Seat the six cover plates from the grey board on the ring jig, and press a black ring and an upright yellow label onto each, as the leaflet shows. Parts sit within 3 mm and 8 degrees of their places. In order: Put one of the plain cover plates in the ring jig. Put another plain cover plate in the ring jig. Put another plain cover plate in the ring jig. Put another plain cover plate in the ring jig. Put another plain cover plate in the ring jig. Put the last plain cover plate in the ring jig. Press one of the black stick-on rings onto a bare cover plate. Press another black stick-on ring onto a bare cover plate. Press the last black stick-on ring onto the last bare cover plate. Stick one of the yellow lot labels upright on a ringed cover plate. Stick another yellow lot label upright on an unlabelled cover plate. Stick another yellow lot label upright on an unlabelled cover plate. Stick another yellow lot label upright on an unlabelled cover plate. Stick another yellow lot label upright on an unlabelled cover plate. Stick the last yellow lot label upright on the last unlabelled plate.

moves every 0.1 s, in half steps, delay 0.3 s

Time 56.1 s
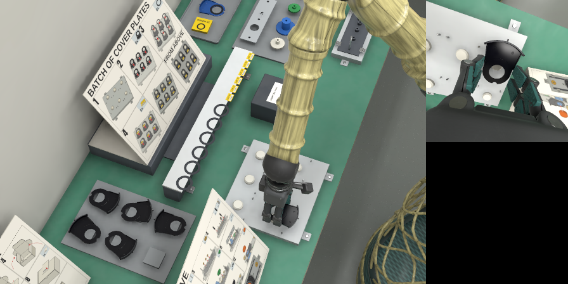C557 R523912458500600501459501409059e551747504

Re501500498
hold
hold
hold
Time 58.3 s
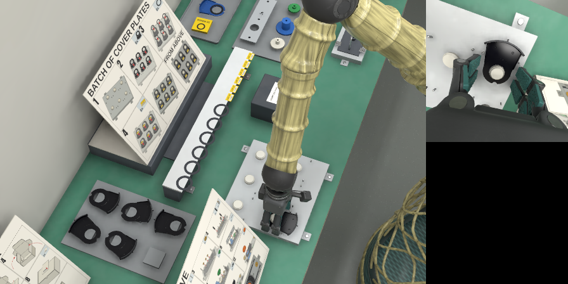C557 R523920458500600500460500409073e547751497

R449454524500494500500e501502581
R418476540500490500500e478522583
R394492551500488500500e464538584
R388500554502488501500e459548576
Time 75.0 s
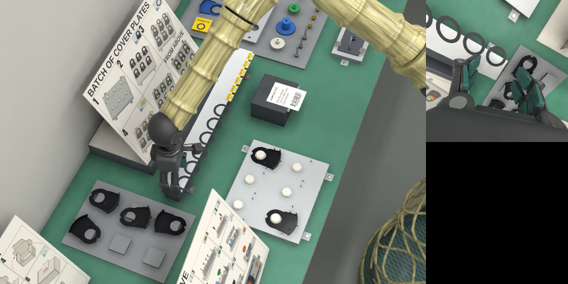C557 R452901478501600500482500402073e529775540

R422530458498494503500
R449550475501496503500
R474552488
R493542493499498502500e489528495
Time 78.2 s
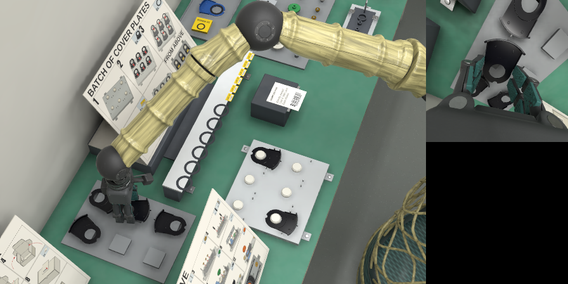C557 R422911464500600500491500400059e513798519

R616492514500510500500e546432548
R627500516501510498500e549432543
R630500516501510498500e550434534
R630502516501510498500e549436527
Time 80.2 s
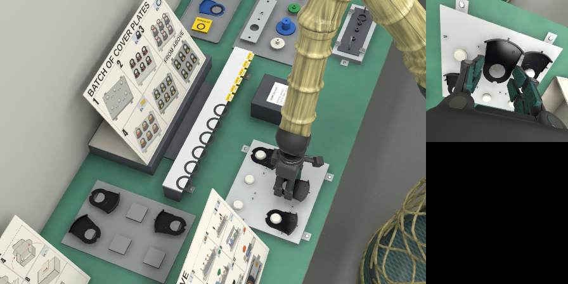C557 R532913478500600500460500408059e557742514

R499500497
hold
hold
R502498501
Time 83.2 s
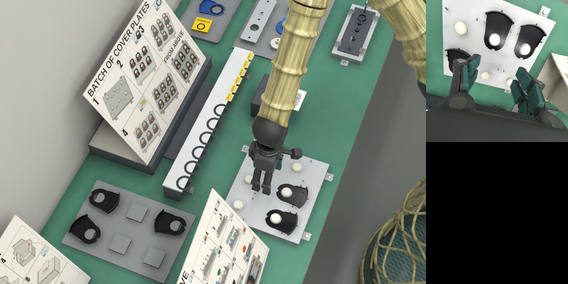C557 R514902479500600500459500409073e556745533

R375500499e451550507
R375498499e448554503
R377498500501502503500e451552495
R378498498e451554488
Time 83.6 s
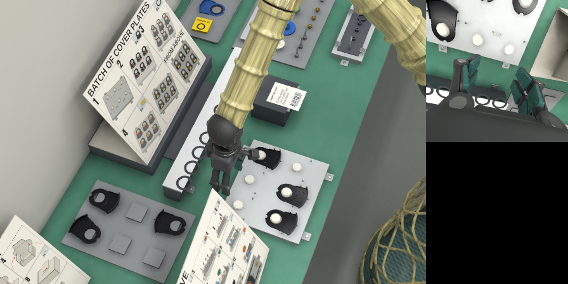C557 R487902479501600500458500409073e545756538

R378498498499502502500
R378498498
R378498498501502503500
R378498498501502503500e451566465
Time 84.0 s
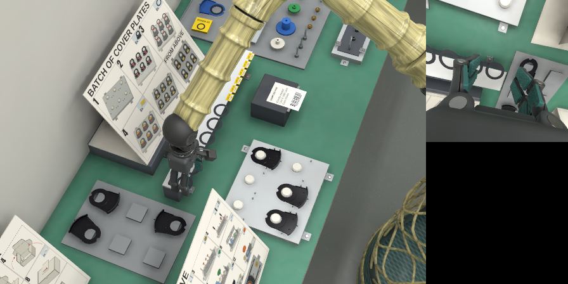C557 R460902479501600500457501410073e533768538

R376498497e450574463
R377500500e451578455
R378502498501502503500e453584444
R386508497
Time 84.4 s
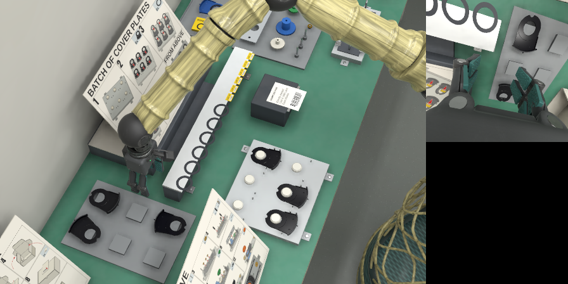C557 R433901479501600500456501410073e523782531

R412530497
R443552497
R473552495
R492542495
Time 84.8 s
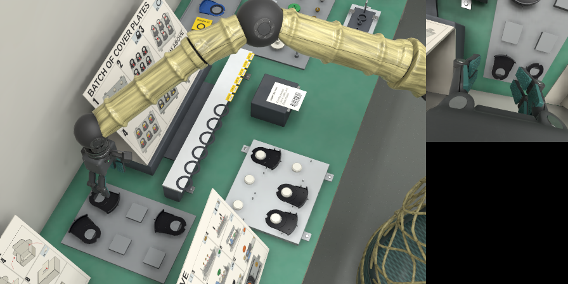C557 R407902480501600500455501411073e512801520

R500524496
R502512494
hold
R502500497
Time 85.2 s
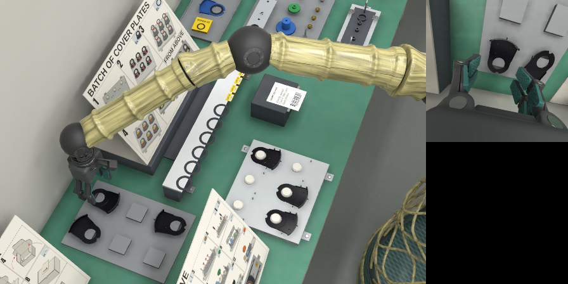C557 R399912480501600500455501411073e507814514

R502498501
hold
hold
hold
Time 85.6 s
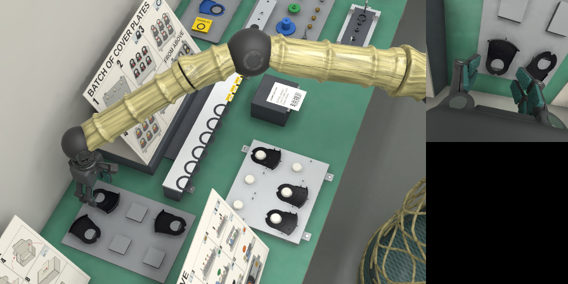C557 R399914479500600500455500411073e507814513

R503516499
R503534499
R503540499
R501534498
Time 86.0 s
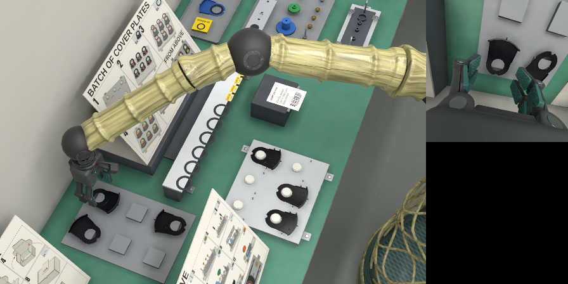C557 R399914479500600500455500411073e507814513

R501516498
hold
hold
R502500501500500500481
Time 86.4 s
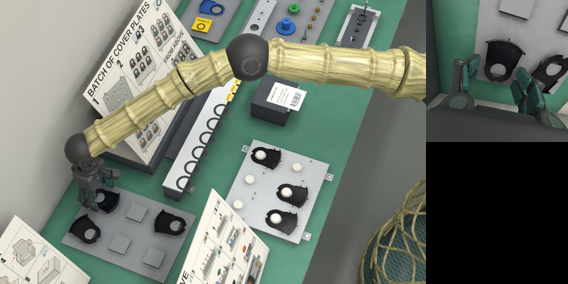C557 R399922479500600500455500411073e506818512

hold
hold
R502502501500500500500
hold
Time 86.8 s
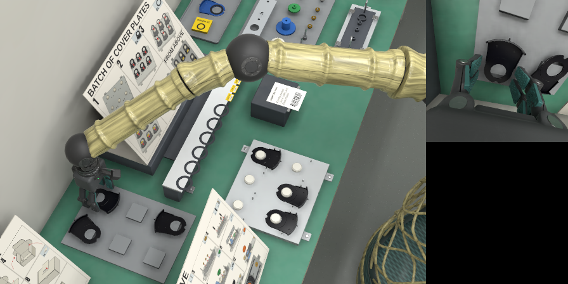C557 R399922479500600500455500411060e506819512

hold
R502502501500500500519
hold
hold
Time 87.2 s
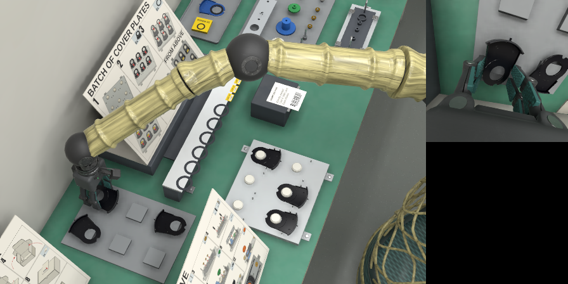C557 R399922479500600500455500411054e506819513

R501498498
hold
hold
hold
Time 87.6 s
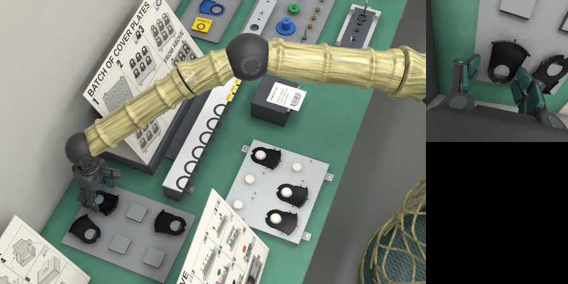C557 R399922480500600499455499411073e506819513

R501482498
R501464498
R503458499
R503466499e505484508
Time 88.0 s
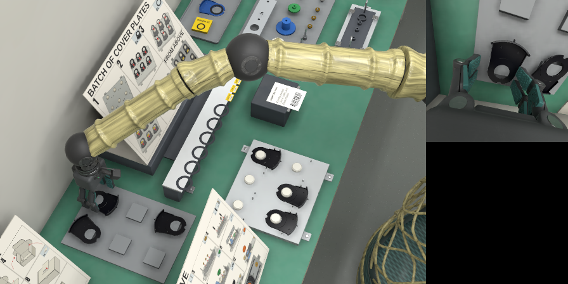C557 R399922480500600500455500411073e506819513

R500478500e501494506
R500488500e501496503
hold
R501496498
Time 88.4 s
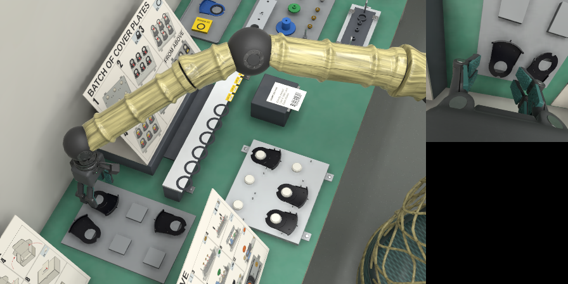C557 R400914479500600500455500411073e507815514

hold
hold
hold
hold
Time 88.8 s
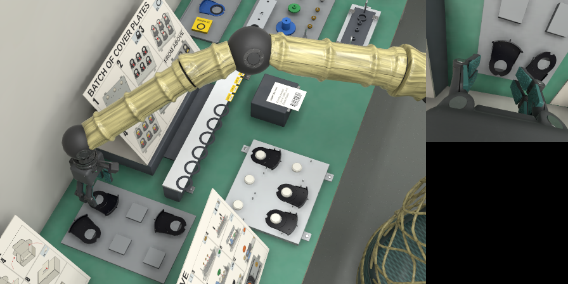C557 R399914479500600500455500411073e507814514

R500510493502502501500
R497522486
R496528488
R499528494
R501526498
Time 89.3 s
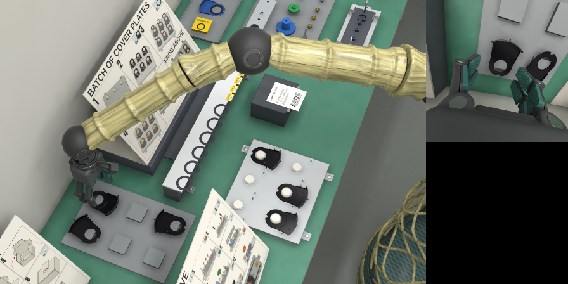C557 R399914479500600500455500411073e507815513

R501522498500500500500
R501514498
hold
hold
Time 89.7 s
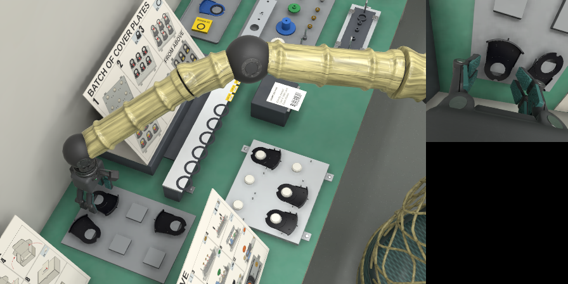C557 R399921478500600500454500411073e506819511

R503496499500500500481
hold
hold
hold
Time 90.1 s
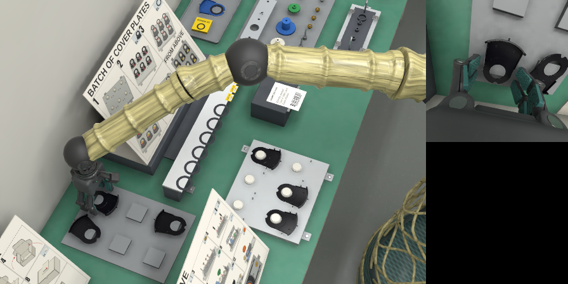C557 R399923478500600500454500411073e506821511

hold
R501500498500500500495
hold
hold
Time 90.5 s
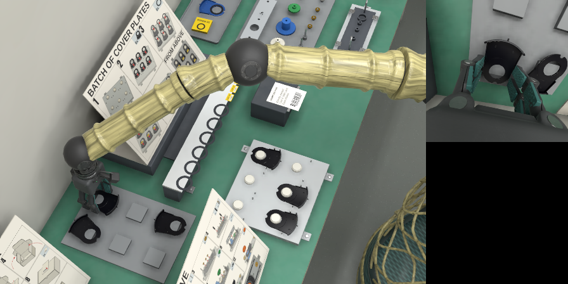C557 R399922477500600500454500411059e506821511

R500478500
R500452500
R503426499
R506414499e514456516
R507414500
R519428503
